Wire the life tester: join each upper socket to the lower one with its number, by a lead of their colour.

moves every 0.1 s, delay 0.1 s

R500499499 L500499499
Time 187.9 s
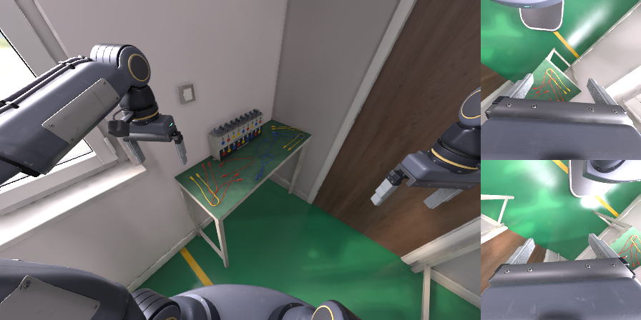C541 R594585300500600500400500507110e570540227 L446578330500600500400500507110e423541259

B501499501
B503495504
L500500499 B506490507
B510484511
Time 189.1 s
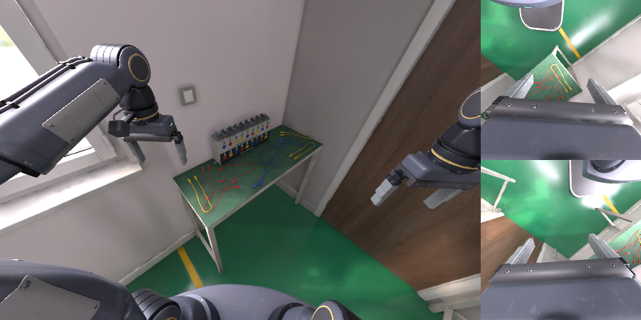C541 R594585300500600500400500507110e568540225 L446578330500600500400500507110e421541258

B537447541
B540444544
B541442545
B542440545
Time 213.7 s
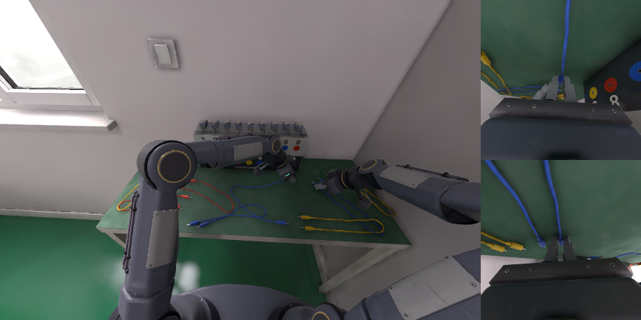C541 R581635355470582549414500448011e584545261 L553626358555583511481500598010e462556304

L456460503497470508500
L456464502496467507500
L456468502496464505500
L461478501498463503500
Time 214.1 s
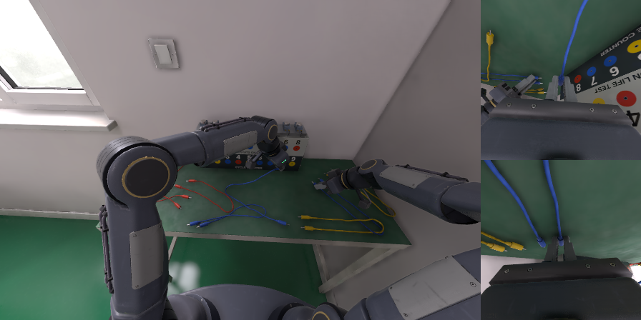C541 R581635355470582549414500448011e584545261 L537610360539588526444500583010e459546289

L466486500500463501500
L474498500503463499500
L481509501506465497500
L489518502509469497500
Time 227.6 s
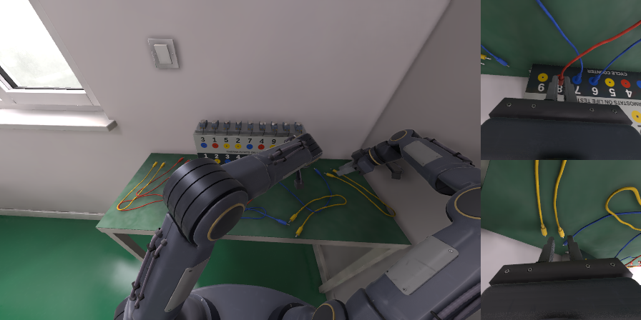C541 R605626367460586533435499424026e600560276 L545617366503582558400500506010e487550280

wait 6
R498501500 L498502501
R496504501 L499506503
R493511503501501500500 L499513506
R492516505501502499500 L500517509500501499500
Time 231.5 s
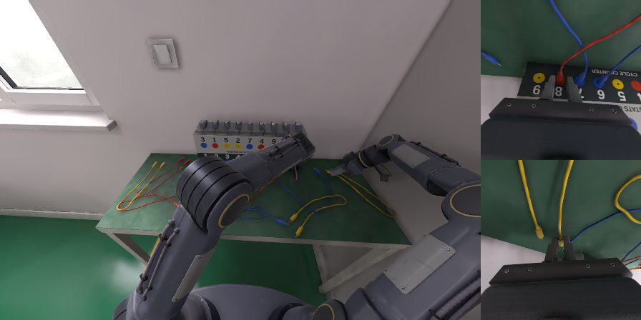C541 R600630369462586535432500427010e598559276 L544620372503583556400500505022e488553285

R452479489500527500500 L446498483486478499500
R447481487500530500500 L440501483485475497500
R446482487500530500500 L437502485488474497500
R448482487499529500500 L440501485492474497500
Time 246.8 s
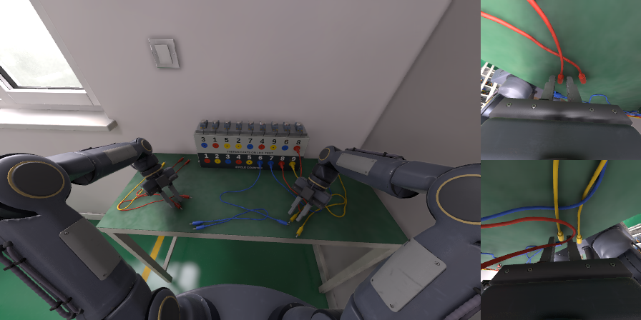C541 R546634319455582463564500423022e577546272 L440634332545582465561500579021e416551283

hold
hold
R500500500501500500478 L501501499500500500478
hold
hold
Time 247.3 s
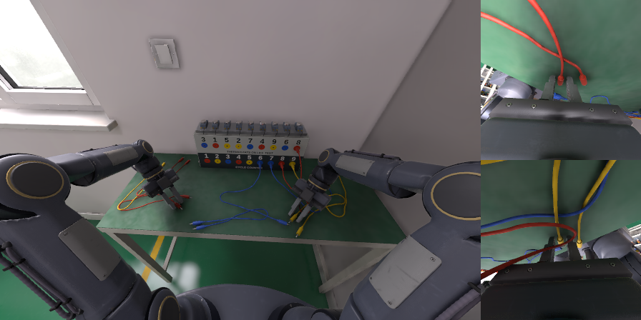C541 R547635319455582464564500423023e577546274 L441635332545582466561500579022e416550283

hold
R500500500500500500500
hold
hold
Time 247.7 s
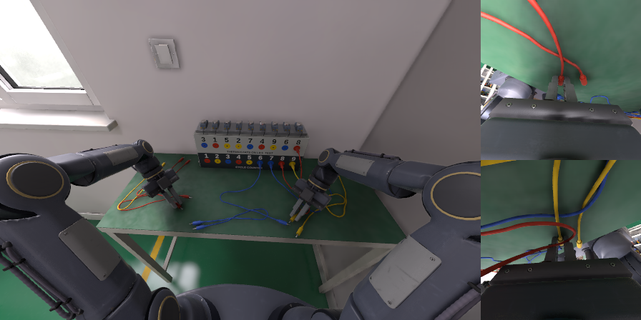C541 R547635319455582463564500423011e577546274 L441635332545582466561500579010e416550283

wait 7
L501498499
L501494499
L502482500500498500500
L504473502500494500500
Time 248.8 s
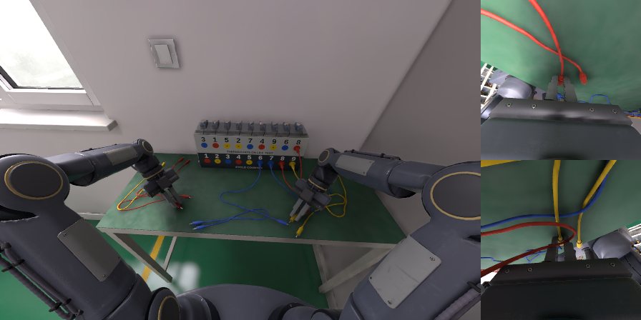C541 R547635319455582463564500423011e577546274 L441634332546582466561500579010e416550283

L514474504500484500500
L525482506500475499500
L533488507500467499500
L536491509500463500500
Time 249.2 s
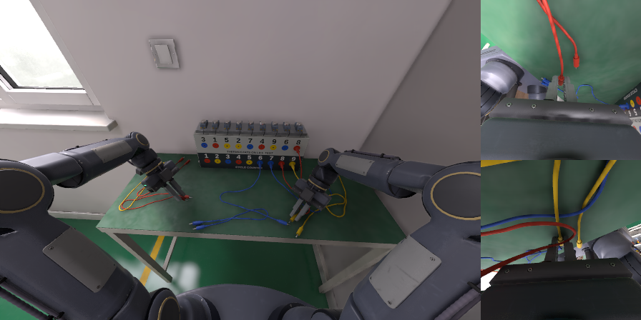C541 R547635319455582463564500423011e577546274 L448625334553582478538500592010e418547276

L537491510500462500500
L537491512500461500500
L537490515500460500500
L535491517500461500500
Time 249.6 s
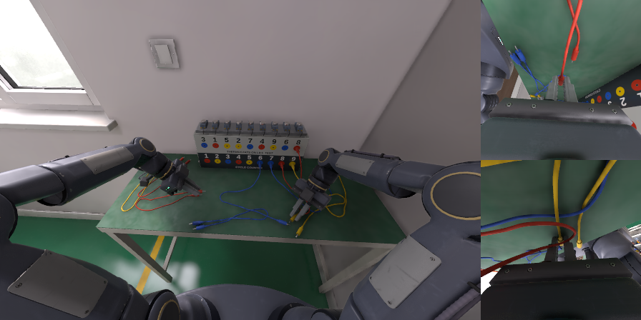C541 R547635319455582463564500423011e577546274 L463622339556582509485500599010e420543264

L533492518500463500500
L530492518500465500500
L529491519501467500500
L526492518501469500500
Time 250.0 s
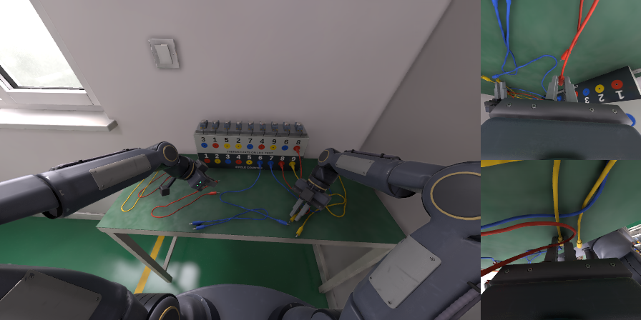C541 R547635319455582463564500423011e577546274 L476618347545582535439500579010e422541259

L525493518500471499500e512498515
L526493520500469499500e521496520
L525493521500469499500e531495521
L526492523501468500500e539495522
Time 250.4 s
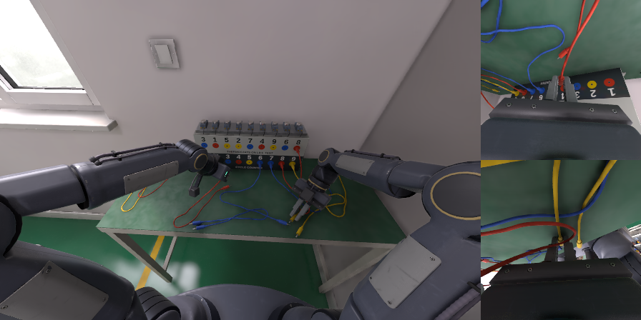C541 R547635319455582463564500423011e577546274 L487616354527582550412500548010e426541264

L526493523501469500500e545497523
L522497524501474500500
L514505526500483499500
L507509522500491499500
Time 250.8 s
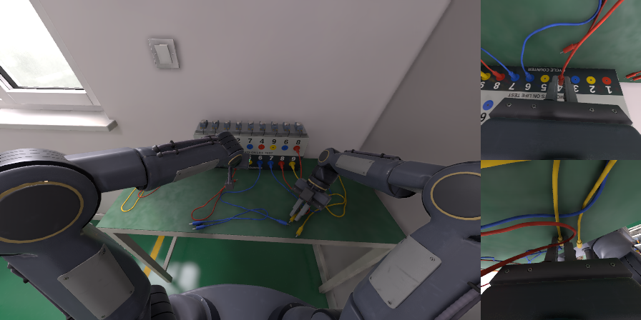C541 R547635319455582463564500423011e577546274 L496614364506582557401499511010e443539273

L502507514
L500502505
L499500501
hold
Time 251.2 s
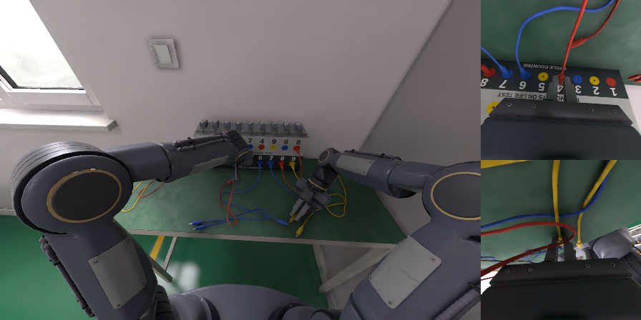C541 R547635319455582463564500423011e577546274 L497617370504582557400500506010e449541279

hold
hold
hold
L500503501
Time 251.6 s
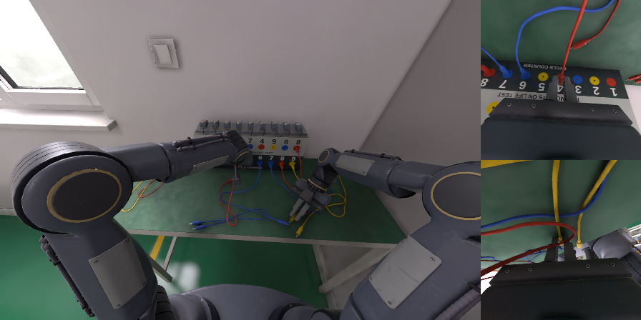C541 R547635319455582463564500423011e577546274 L497617370504582557400500506010e449541279

L500507503
L500513506
L500517508
L500516511
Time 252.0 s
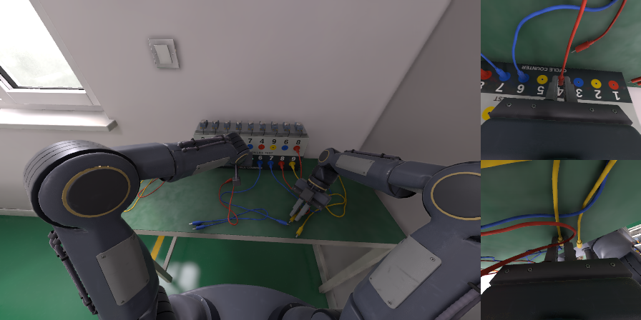C541 R547635319455582463564500423011e577546274 L497621372504582557400500506010e451541280

L500511512
L500505513501500500500
L500501514502500500500
L501499516504500500500
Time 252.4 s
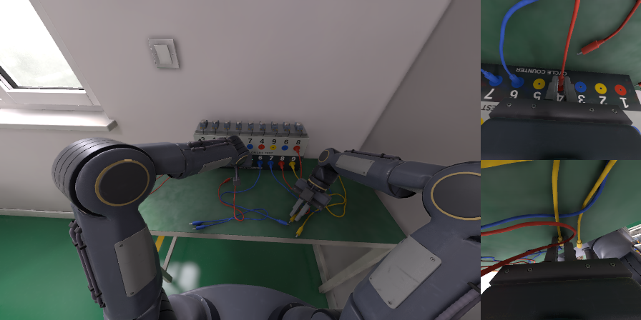C541 R547635319455582463564500423011e577546274 L498625376504582557400500506010e454543285

L501499519505500500500
L501498519505500499500
R499500500 L501498517
L501498513504501499500
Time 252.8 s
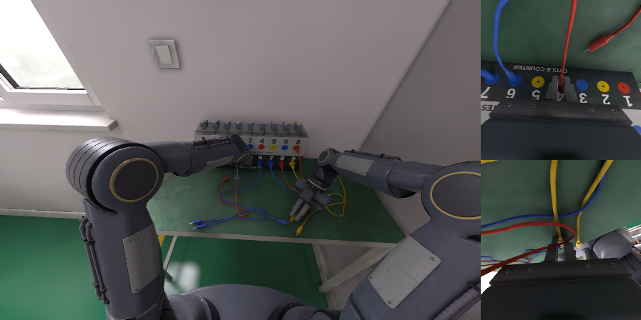C541 R547635320455582464564500423011e577546275 L498625380503581558400499506010e456545288

L501499508502501500500
L500499504500500500500
L500499501499500499500
L500499500
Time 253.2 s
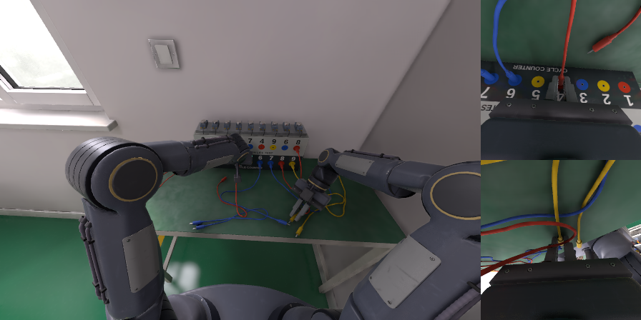C541 R547635319455582463564500423011e577546274 L498625379503582557400499506010e455545288

hold
hold
R498498499500501500500
R495494498500503500500 L501499501501500500511
R489489496500507500500
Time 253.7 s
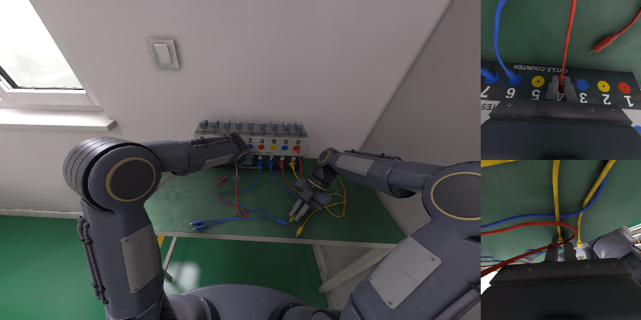C541 R546635319455582464563500422011e577546274 L498625379503582557400500506010e454544287

R484485495501512500500
R479486497500519500500 L500498499
R476488500500525500500 L499495496
R475491502500529500500 L498488491
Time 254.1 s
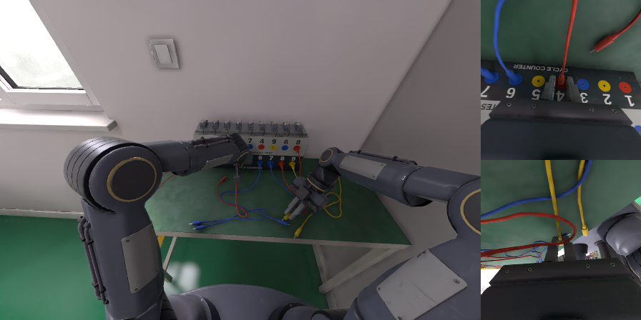C541 R539630318449582474545500411011e577544266 L498625379503582557400500506021e455544287

R475492504500531500500 L495482487500501500500
R477492506500534502500 L482482485502503500500
R480491509500535503500 L466487487505505499500
R483491512501537505500 L452492491507507499500
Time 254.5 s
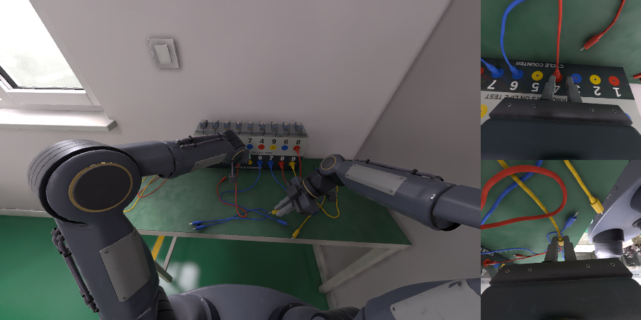C541 R530627320441581499502500400011e577541255 L493619375505581559400500509021e450542282

R485491514501538505500 L444497495507509499500
R487492516502540505500 L439500499506510499500
R488492516502537505500 L441500502504510499500
R490493515502531504500 L451500504501508500500
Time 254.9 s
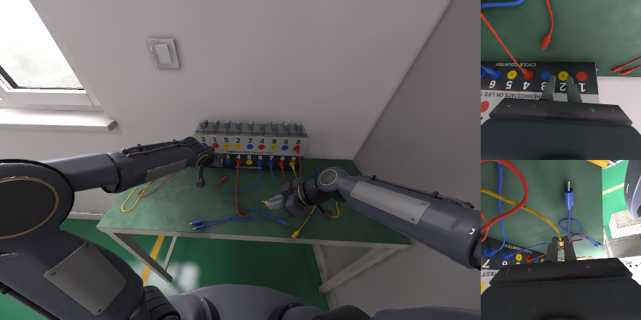C541 R524623327445577532450500413011e579541244 L471618373514575565402500521021e434541272

R493494513502524502500 L462500505500506501500
R494494512501521501500 L471500506499505501500
R494494511501520501500 L472500506499505500500
R493494513501519501500 L472500507498505500500
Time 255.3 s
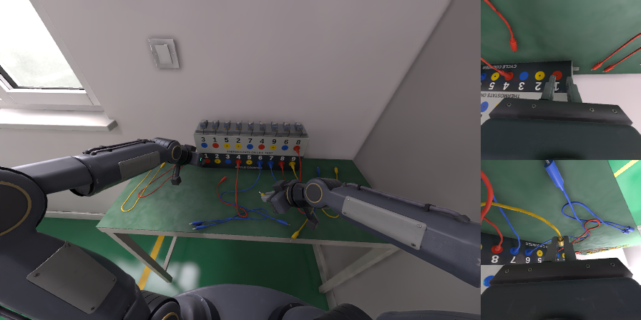C541 R521621332457574551424500435011e580541241 L455618376519575563404500529021e425542270

R493495514501518501500 L473501507497505501500
R494494515500519501500 L474501507497505502500
R494495514500519501500 L476501507497504502500
R492493521500522500500e480495523 L472502510497504502500
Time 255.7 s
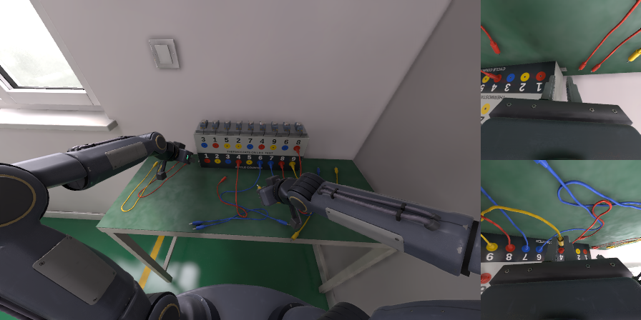C541 R518619338471574561410500457011e578541246 L444619379523578559407500536021e422544272

R487490534498527499500e465494535 L468505514496506502500
R482487546495530499500 L468511516495506502500
R482489551493527500500 L480516514
R486495547494520500500 L494516509
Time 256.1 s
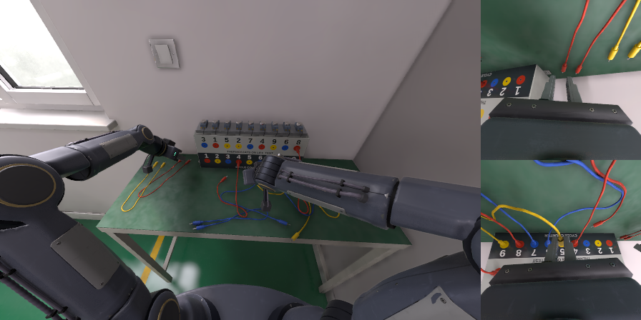C541 R513615353494577563400500492011e566539259 L433622385525582552410500543021e419547279

R492502538496511500500 L501511504500500500500
R497506526 L502504501
R501506515500501501500
R501503506 L501499499
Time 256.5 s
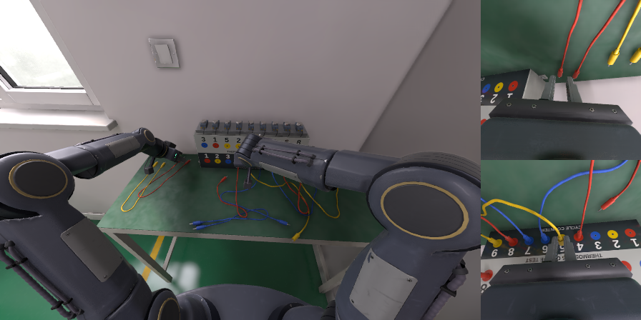C541 R509617367503580559400500506011e554542274 L432626387525582552410500543021e418550283

R501500501
hold
hold
R501503501 L501501501500502500500
R501506502 L502504503500503501500
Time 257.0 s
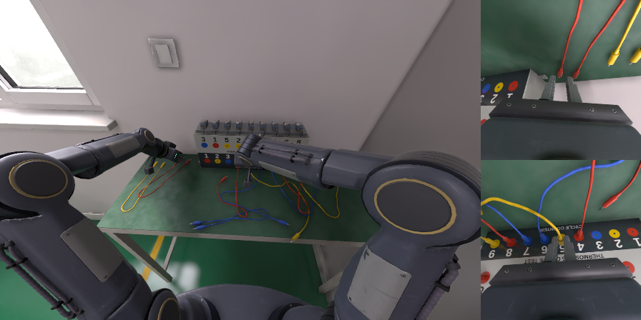C541 R509617368503580560400499506011e553542275 L432626387525582552410500543021e418550283

R501513506500501499500 L505511507500504501500
R501517508 L507516510500504500500
R501516511 L507518511500503500500
R501510512 L506515509
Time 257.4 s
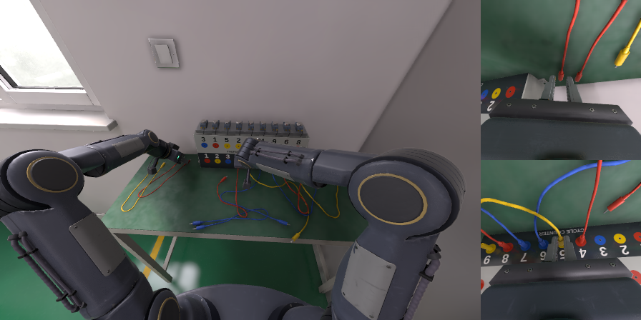C541 R510623371504580559400500507011e551544278 L434631390528582550412500548021e418552288

R501504513501500500500 L505510506
R501500514502500500500 L502505503500500500478
R502499515504500500500 L501502501
R502499519505499500500
